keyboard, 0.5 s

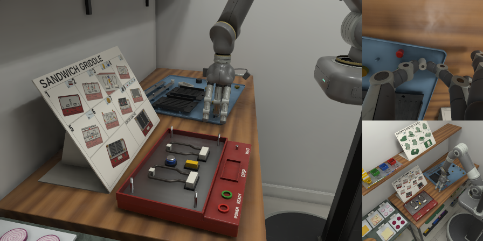R 148 401 970, -2 100 -7, -22 -7 -97, 11, tips 0 -18 175, 30 102 173, 0 16 177, -30 102 173. Base. Camera 1301, 1 42 91, 100 -3 0

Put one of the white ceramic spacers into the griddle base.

> a23 r72 s43 e2 x11 index 0 -5 1 ring 0 -5 1
